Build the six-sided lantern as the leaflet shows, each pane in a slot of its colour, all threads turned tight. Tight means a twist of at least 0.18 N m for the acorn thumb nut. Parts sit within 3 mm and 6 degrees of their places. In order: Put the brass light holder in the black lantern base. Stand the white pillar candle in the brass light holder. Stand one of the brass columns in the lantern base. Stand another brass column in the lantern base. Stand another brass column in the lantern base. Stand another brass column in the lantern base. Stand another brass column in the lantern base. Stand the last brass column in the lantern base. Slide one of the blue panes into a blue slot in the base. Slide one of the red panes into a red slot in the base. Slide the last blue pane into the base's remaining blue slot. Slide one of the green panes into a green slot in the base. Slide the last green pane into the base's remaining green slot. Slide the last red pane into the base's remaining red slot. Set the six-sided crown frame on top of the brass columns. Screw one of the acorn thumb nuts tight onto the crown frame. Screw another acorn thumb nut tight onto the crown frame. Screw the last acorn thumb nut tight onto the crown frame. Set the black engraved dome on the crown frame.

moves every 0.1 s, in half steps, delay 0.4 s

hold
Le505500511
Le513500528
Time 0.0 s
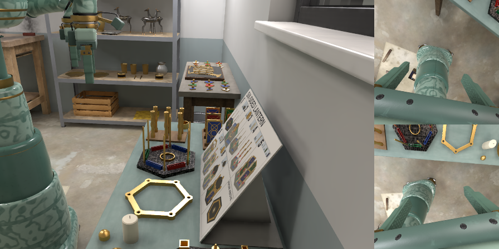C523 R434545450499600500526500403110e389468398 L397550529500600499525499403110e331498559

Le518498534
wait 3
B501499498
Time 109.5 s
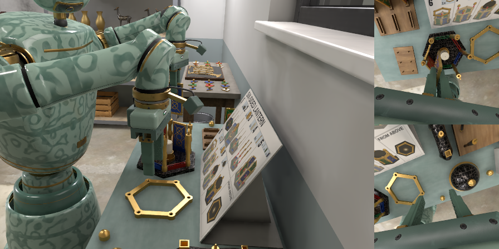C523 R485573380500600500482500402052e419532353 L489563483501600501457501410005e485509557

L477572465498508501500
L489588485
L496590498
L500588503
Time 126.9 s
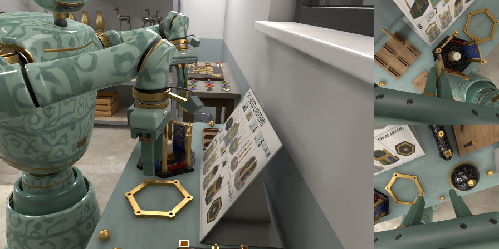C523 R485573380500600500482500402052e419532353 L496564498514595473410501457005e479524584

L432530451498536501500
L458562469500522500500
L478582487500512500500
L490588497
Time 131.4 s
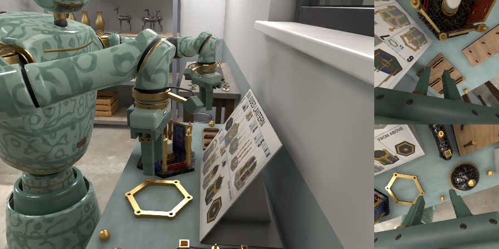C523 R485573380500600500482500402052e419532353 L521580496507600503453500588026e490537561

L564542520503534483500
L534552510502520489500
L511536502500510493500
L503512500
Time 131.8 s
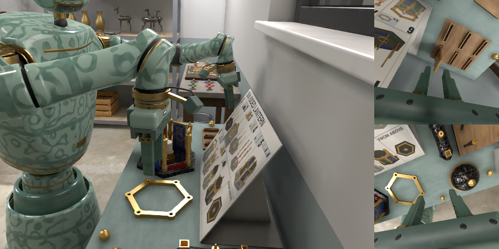C523 R485573380500600500482500402052e419532353 L544581503523597501490501600026e490545559

hold
hold
hold
L500520500
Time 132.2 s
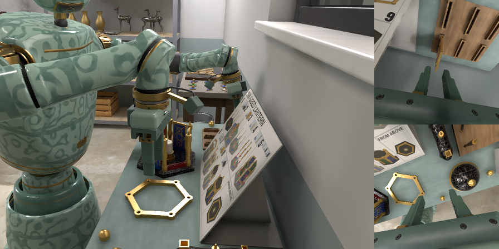C523 R485573380500600500482500402052e419532353 L550589505529596498504501600026e488553559

L503538500502498499500
L503550500
L500550500
L498542501
L498530501
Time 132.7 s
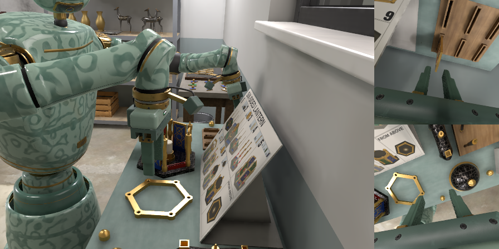C523 R485573380500600500482500402052e419532353 L551590505529596498504501600026e488554560

L500514500
hold
hold
L498498501500500500475
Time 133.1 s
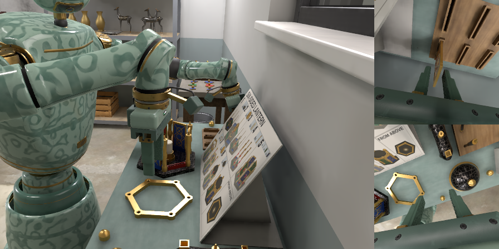C523 R485573380500600500482500402052e419532353 L551601505530595499503500600026e487559559

hold
hold
hold
L498494501
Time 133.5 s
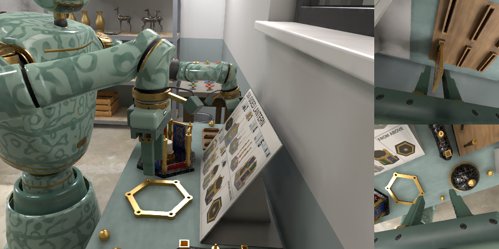C523 R485573380500600500482500402052e419532353 L551603505530595499503500600026e487560559

L500474500
L496446498
L479422495500494500500
L462408493500488500500
L445408489500484500500
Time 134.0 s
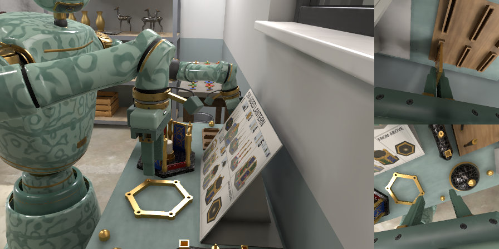C523 R485573380500600500482500402052e419532353 L551603505530595499503500600005e487560559

L433416482500482500500
L418430473500482500500
L410446464500482503500
L405452455500482503500
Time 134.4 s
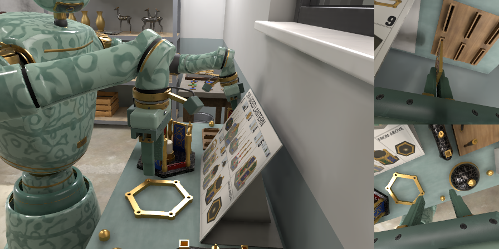C523 R485573380500600500482500402052e419532353 L547588504530595500499500600005e488553561

L411456449500482503500
L414460439501482502500
L419464430500482500500
L423466422498480501500
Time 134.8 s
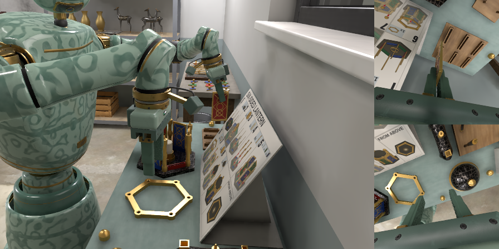C523 R485573380500600500482500402052e419532353 L530573499531595504486501599005e489540562

L431470419498482501500
L438478412500482500500
L448494412500482500500
L461532430498486501500e494510428
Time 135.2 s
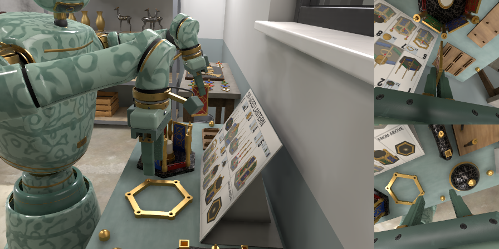C523 R485573380500600500482500402052e419532353 L512564486530595508473500596005e490525553

L478570457497492500500e506548454
L491588481e511562477
L495592494500498500500e511566492
L497590500e510570497
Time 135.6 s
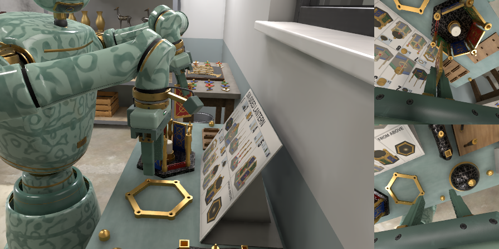C523 R485573380500600500482500402052e419532353 L498560467528595513459500591005e487513533

L498588501
L500580503
L498564501
L498536501
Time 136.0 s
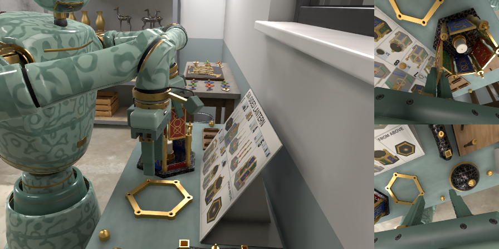C523 R485573380500600500482500402052e419531353 L495578461527595513455500589005e489525526

L498512501
hold
hold
hold
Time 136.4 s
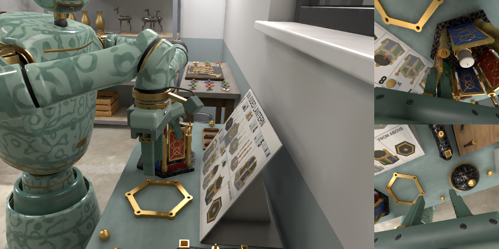C523 R485573380500600500482500402052e419532353 L496595461527595513455500589005e490538526

hold
L498500501500502500500
L500502503
L500508503
L498512501
L497518500
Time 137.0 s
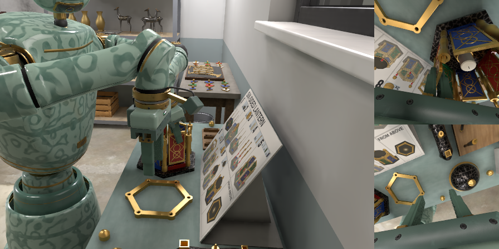C523 R485573380500600500482500402052e419532353 L495597461527595513455500589005e490539526

L498522501
L498516501
hold
L498500501501500502500
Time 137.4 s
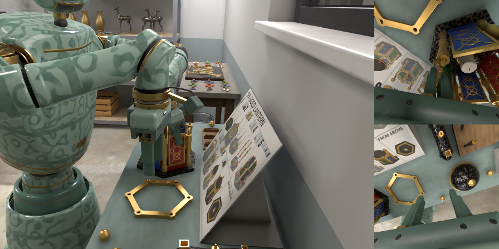C523 R485573380500600500482500402052e419532353 L495599462527595513456500590005e490541526

hold
hold
R496480518500498500486 L498500501500500500517
R494472536500496500500 L498496501
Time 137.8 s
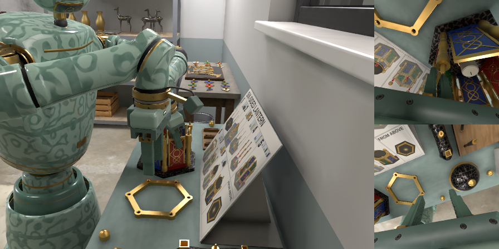C523 R485573380500600500482500402052e419532353 L495602462527595513456500590005e490543526

R494504549500496500500 L498472501
R493550552500494500500 L500442500
R494582549500492500500 L504420512500500503500
R495594544500492500500 L508416531498500504500
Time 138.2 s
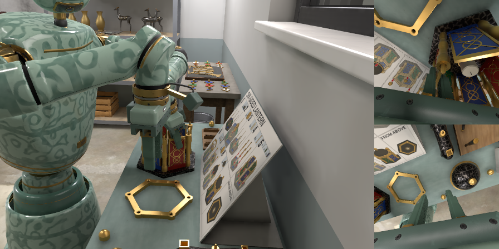C523 R485571383500600500483500401038e419531353 L495602462527595513455500590020e490543526

R495598541500494500500 L516436560496500505500
R495600541500494500500 L523458582498500507500e506486590
R495600541500492500500 L528472596498500507500
R496596538502492499500 L528478596498500507500
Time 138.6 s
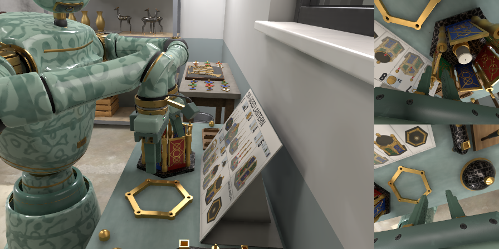C523 R484583393500600500488500401038e422534355 L496589464526596513456500590022e490535528

R496584528502494499500 L528478596499500508500
R496568518 L529476598499500508500
R499536508 L528478596496500508500
R498510504500500500500 L526478597496500508500
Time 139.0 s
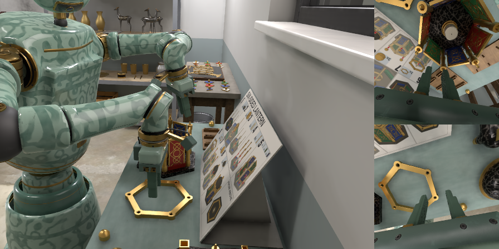C523 R483605402499600500493499400038e426545357 L501580481522597510456501590022e491530546

L528478599498498507500
L527476594498498507500e468508571
R499498498 L527476594498500507500
L528478596499500508500
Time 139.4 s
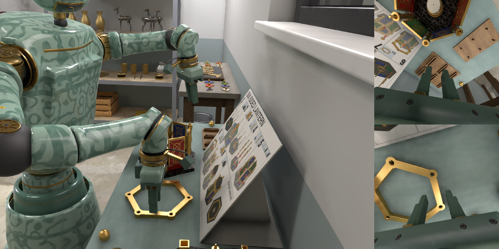C523 R482617405500600500495500400038e427553359 L508575502516599507456501590022e488530567

L527476594499500508500
L528476596498500507500
L527476594498500507500
L527480594498500507500
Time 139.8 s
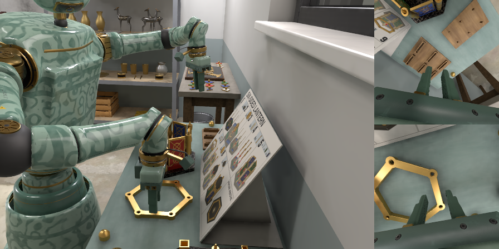C523 R482617405499600500495500400038e427553359 L514570523510599504456501590022e480531584

L526492593498500507500
L524510587498500507500
L518532561
L509546536
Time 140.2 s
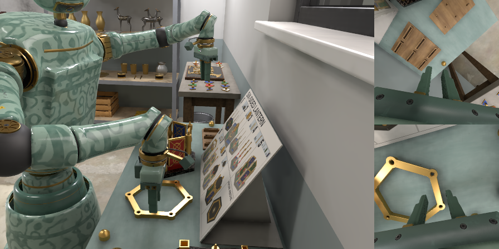C523 R482617405499600500495500400038e427553359 L520565544505600502456500590022e473531594

L503532515500500500500
hold
hold
hold
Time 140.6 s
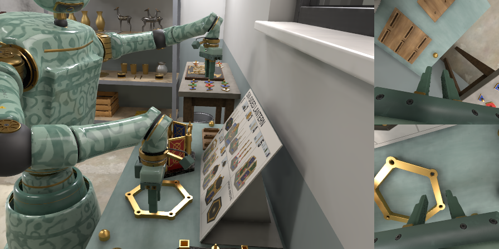C523 R482617405499600500495500400038e427553359 L525569559500600500456500590022e468534599

R500518500
R499536498500498500500
R499540498
R500530500
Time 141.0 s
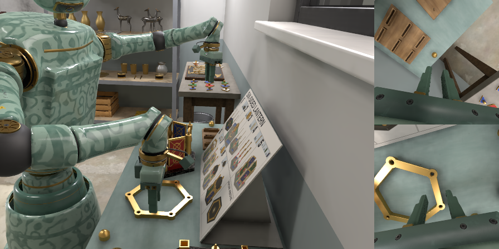C523 R482617405499600500495500400038e427553359 L526572561500600500456500590022e467536600

R500514500
hold
R499500498
hold
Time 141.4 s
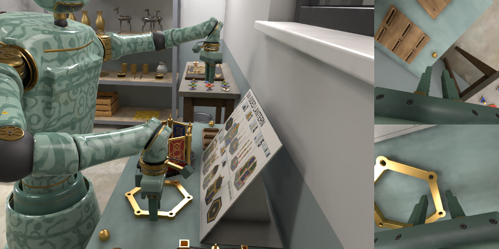C523 R482624405499600500496500400038e427556360 L526572561500600500456500590022e467536600

hold
R498498501
R498498501500500500462
hold
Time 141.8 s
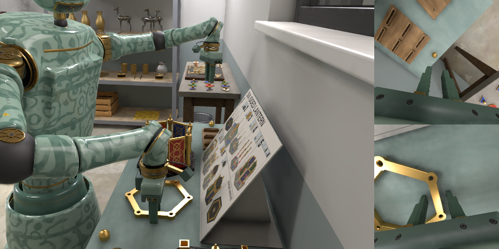C523 R482625405499600500496500400038e427557360 L526572561500600500456500590022e467536600

hold
hold
R500484500
R500456500500498500500
R498426501502494499500
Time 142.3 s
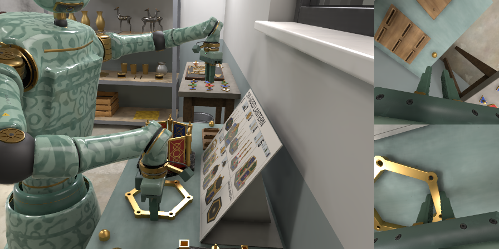C523 R482625405499600500496500400016e427557360 L526572561500600500456500590022e467536600

R498402501502488499500
R500392503502484499500
R500392507501484502500
R504400522501486502500
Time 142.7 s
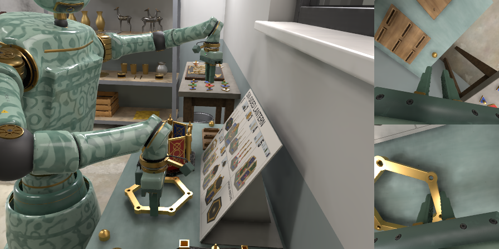C523 R482620405499600499497499400016e427555360 L526572560500600500456500590022e467536600

R509410546502486499500
R511426566502484499500
R515438581501484502500
R517444587501484502500
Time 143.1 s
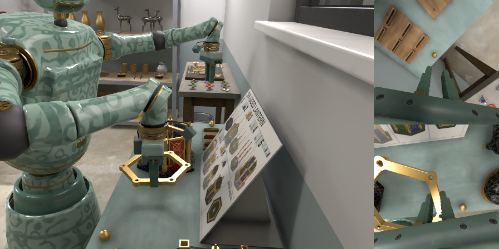C523 R482598406499600500509500400016e428545358 L526572560500600500456500590022e467536600

R518446589502484499500
R518448589503486498500
R516448590503484500500
R517460591503484500500
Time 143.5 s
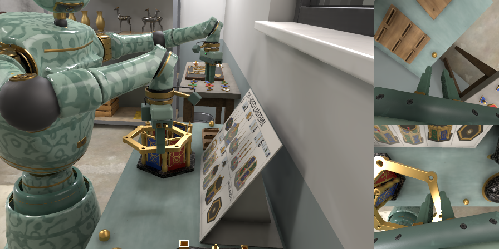C523 R486583421499600499521499402016e438535364 L526572560500600500456500590022e467536600

R518482596502484499500e547496575
R516512590502484499500
R516544580503484500500
R511562559503488500500
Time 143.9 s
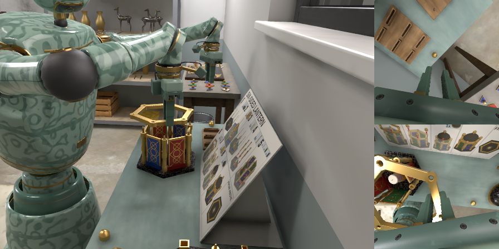C523 R490572440499600499532499405016e449526378 L526572560500600500456500590022e467536600

R505566534502492499500
R501548512
R500520503504498499500
hold
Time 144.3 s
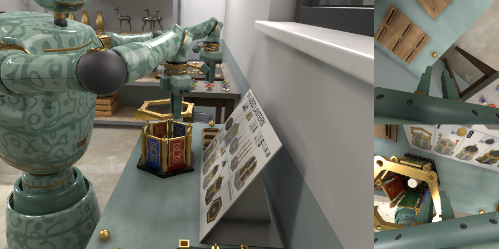C523 R494577459499600499543499410016e459528394 L526572561500600500456500590022e467536600

hold
R498506497502500503500
R498512497504498505500
R499512498
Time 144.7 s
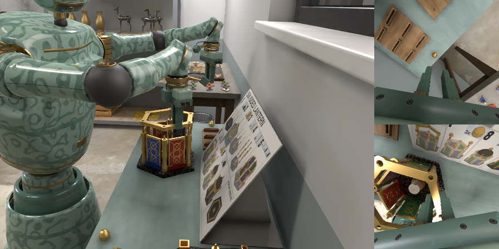C523 R494586462501600500545499411016e461535398 L526572560500600500456500590022e467536600

R497512500503500500500
R497516500
R497520500
R498520501
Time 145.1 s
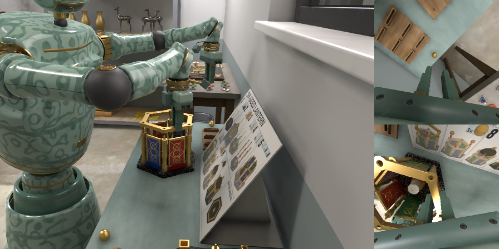C523 R494588461499600500546501411016e461537397 L526572561500600500456500590022e467536600

R498516501
hold
hold
hold
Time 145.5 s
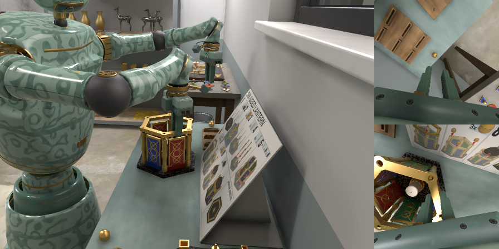C523 R494592461499600501546501411016e461540397 L526572561500600500456500590022e467536600

R497502500500500500516 L512488503500494500525
R497498500 L526484506500488500500
R498474501 L525510504500482500500
R498446497e499472496 L518546504500476500500
R488432477 L511572505502470499500
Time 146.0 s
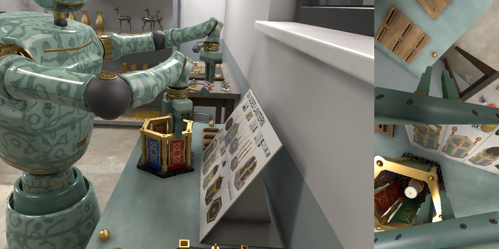C523 R494594461499600501546501411016e461541397 L526572561500600500456500590022e467536600

R480432453 L503586500502468499500
R472440431 L499590498502466499500
R465450422 L498592501499466498500
R463456418 L498590501499466498500
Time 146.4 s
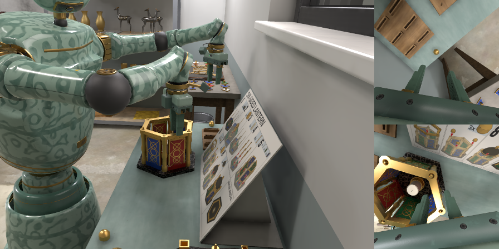C523 R494588461499600501546501411032e461538396 L531575562500600500445500583047e470537597

R463456416 L498588501502468499500
R462458414498498501500 L497576500502476499500
R463462416e438484436 L497556500499486498500
R463482416e438504439 L498530501499494498500
